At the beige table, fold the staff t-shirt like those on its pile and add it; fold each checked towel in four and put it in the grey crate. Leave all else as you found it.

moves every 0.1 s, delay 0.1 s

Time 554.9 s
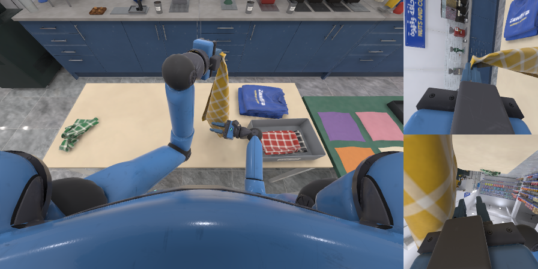C562 R514665348410524536471530409027e555653248 L514570364545530584490595471003e477629297 E500562

hold
hold
R500499500
hold
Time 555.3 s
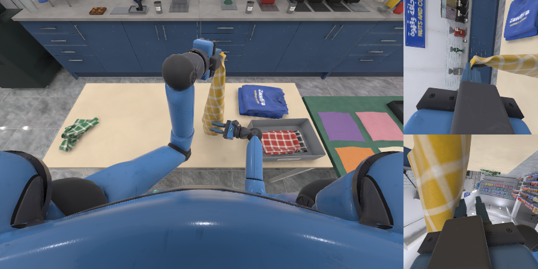C562 R514665348410524536471530409017e555653248 L514570364545530584490595471003e477629297 E500562

hold
hold
hold
hold
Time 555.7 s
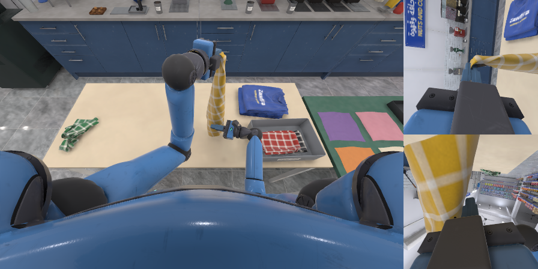C562 R514665348410524536471530409000e555653248 L514570364545530584490595471003e477629297 E500562

hold
hold
hold
hold
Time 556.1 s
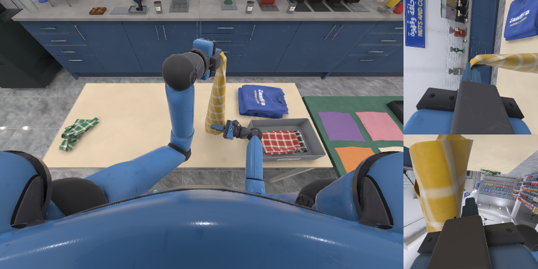C562 R514665348410524536471530409000e555653248 L514570364545530584490595471003e477629297 E500562

hold
hold
hold
hold
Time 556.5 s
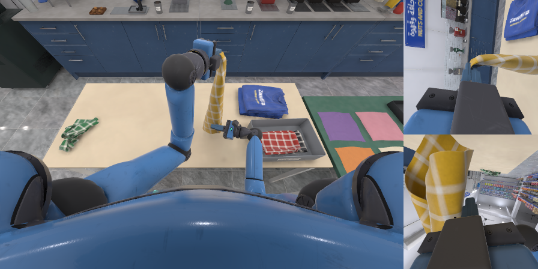C562 R514665348410524536471530409000e555653248 L514570364545530584490595471003e477629297 E500562

hold
hold
hold
hold
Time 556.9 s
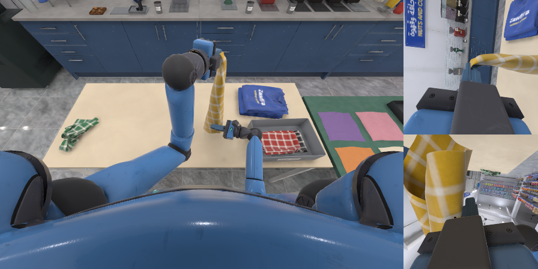C562 R514665348410524536471530409000e555653248 L514570364545530584490595471003e477629297 E500562

hold
hold
hold
hold
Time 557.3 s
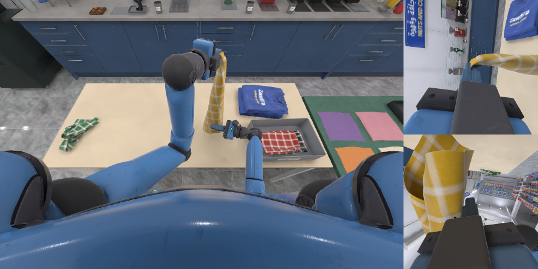C562 R514665348410524536471530409000e555653248 L514570364545530584490595471003e477629297 E500562

hold
hold
hold
hold
